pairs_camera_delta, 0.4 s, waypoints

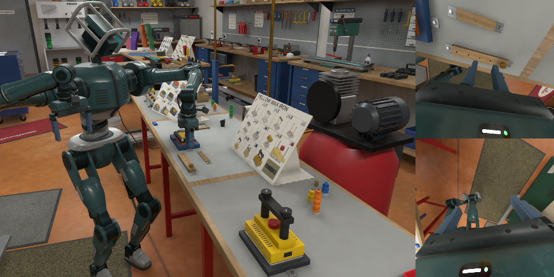R -473 -20 1159, 1 93 36, -64 28 -72, 110. L -78 19 1409, 1 93 37, 37 34 -86, 32. Base. Camera 622, -1 -93 -36

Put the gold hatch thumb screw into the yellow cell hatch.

R: position x=+0 y=+0 z=+0 rotation rx=+0.1 ry=+0.0 rz=+0.0 | L: position x=+9 y=+58 z=-46 rotation rx=-0.4 ry=-25.0 rz=-10.0 | base forward=+0 left=+0 turn_left=+0.0
